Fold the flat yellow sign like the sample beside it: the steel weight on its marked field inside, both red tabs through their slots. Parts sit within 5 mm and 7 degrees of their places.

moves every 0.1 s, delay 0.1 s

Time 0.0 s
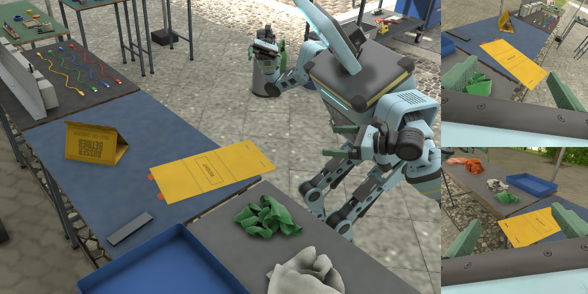C537 R542671624490515402406466504110e568735698 L577669484414527544544495589110e677710453

hold
R500498500 L500498500
R500492500e501492502 L500492500e500494500
R501486500e502485502 L501485500e500487501
R501480501500500501500e502480502 L501480500e500481500
R500475501e500475504 L500476501500500500500e500476499
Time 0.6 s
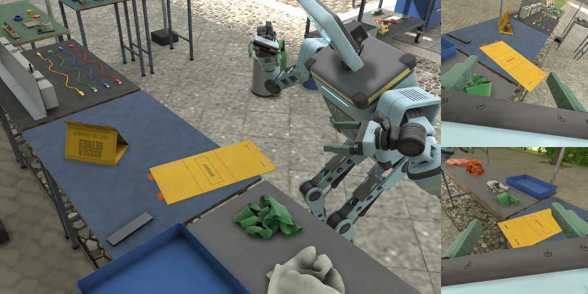C537 R543667624490515402406466504110e568731698 L577664484414527544544495589110e676707453

R500473500e499472505 L500472500e501473498
R500476500e500475503 L501475500500500501500e501475499
R500479500e501479501 L501478500e502479500
R501479500e502480500 L500479500e501479500
R501479500e503480500 L500479500e501478501
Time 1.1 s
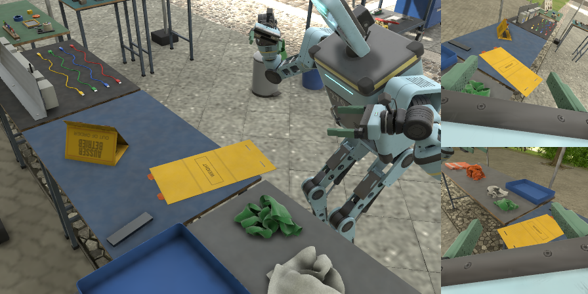C537 R543653625490515402406465504110e568717700 L578650484414526544545495589110e677693452

R500478500e503478500 L500478500e501477501
R500477500e503478500 L501477500e502477501
R500478500500500501500e504478500 L501479500e503477502
R500480500e505479500 L500480500e503477502
R500480500500500500500e505479500 L499480500e503476502
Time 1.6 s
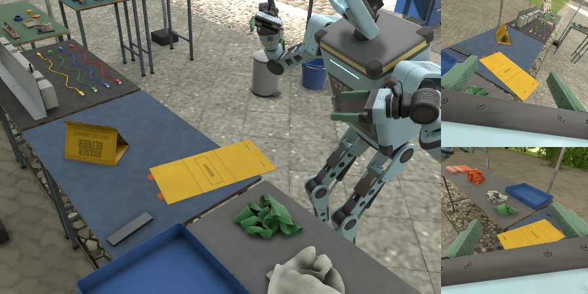C537 R543641625490515402407465504110e569705700 L578638484414526544545495589110e678680453

R499483500500500499500e507481499 L499483499e504479503
R498490499e512485498 L499490499e504484505
R498498499501500499500e510492500 L498499499500500499500
hold
R499501500 L499502500
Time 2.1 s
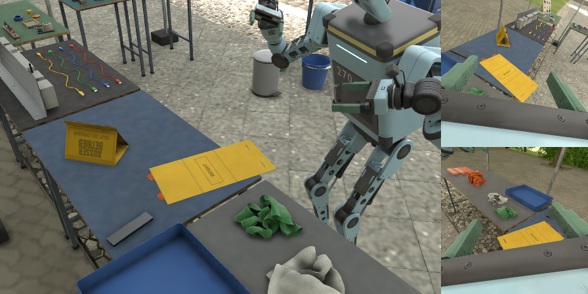C537 R542635624491516402406466503110e574696700 L577633484414527544545495589110e680671455

hold
hold
hold
B503498498
B511495492
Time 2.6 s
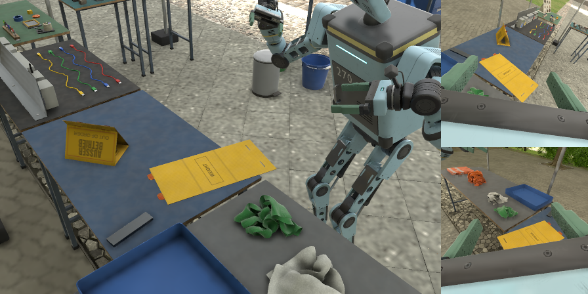C537 R542635624491516402406466504110e574696700 L577633484414527544545495589110e680671455

B522490485
L495501500500500499500 B532485478
L495501500 B541481471
B547477466
B552474463
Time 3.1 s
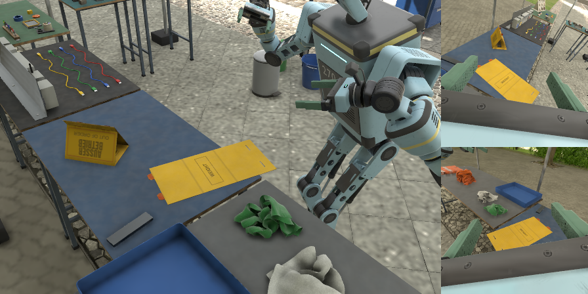C537 R528635633483516403407466511110e566696705 L551633491418527551552495586110e656671454

B556473461
B558472459
B558471458
B556472460
B552474462
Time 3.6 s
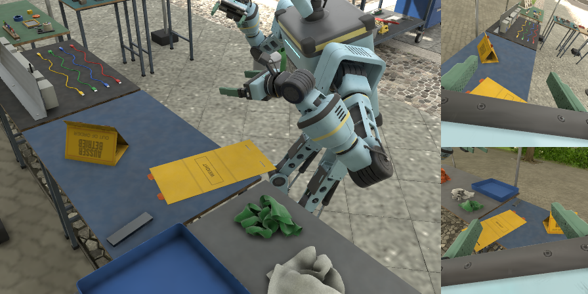C537 R503635652469516406409466524110e550696720 L506633508426527562563495578110e600671457

B547477466
B540481471
B532485477
B523489484
B513494491
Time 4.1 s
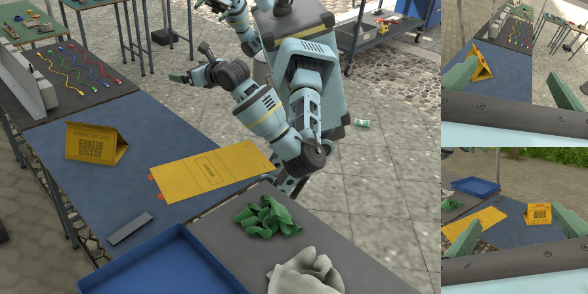C537 R482635673458516411413466535110e539696733 L467633530435527571572495569110e557670466

hold
hold
hold
hold
hold
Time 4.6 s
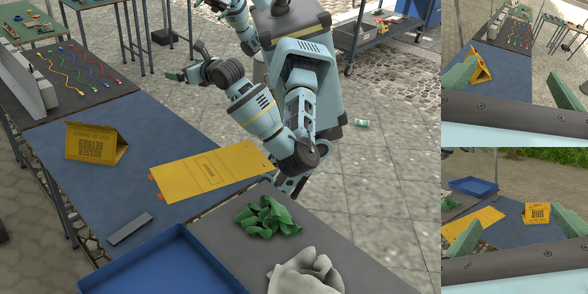C537 R482635674457516411413466536110e538696735 L466633531435527571573495568110e551670468

hold
hold
hold
hold
hold
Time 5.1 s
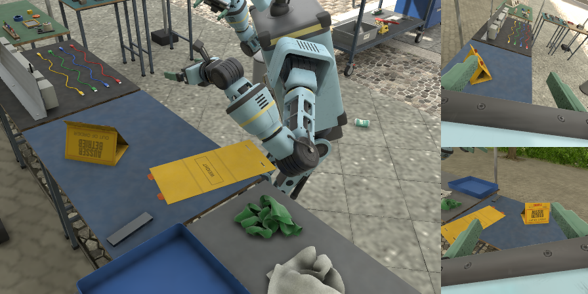C537 R482635675457516411413466536110e538696735 L465633531435527571573495568110e551671468

L497504497500498499465
L495510492500495497500
L491517487500491494500
L487523483500488492500
L484527479499486491500
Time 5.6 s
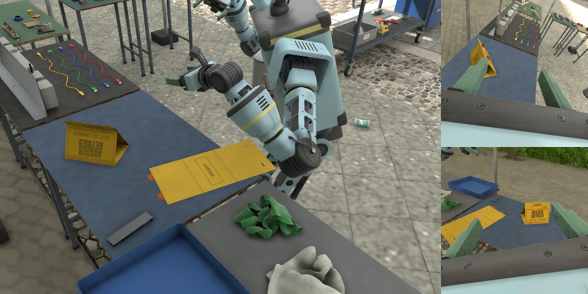C537 R482635675457516411413466536110e538696735 L462638527430531565565490575075e553671468

L484529478499485491500
L485529478500484491500
L485529477500484490500
L484529477499485490500
L485529478499485490500
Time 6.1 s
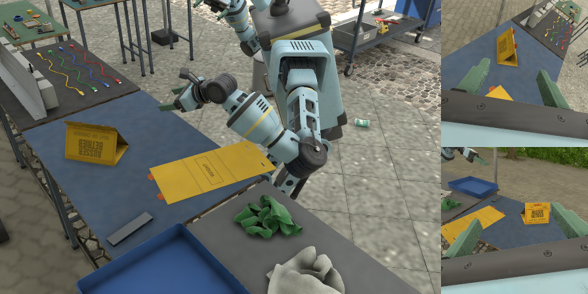C537 R482635675457516411413466536110e538696735 L454654515422545543539481590075e557671467

L486530478499485490500
L486530477499484491500
L485529477500484491500
L486529477500485490500
L487529477499485490500e489488498
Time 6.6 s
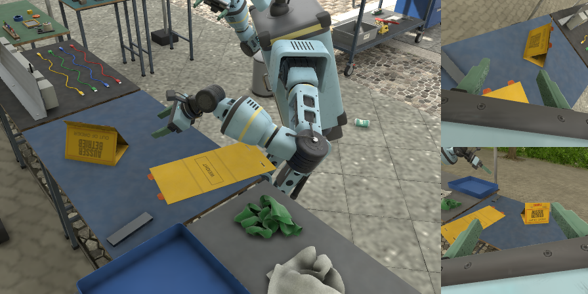C537 R482635675457516411413466536110e538696735 L446671502423560519507478597075e557664465

L487529477499484491500
L487529477500484491500
L487529477500485490500
L487529478499485490500
L487529478499485491500
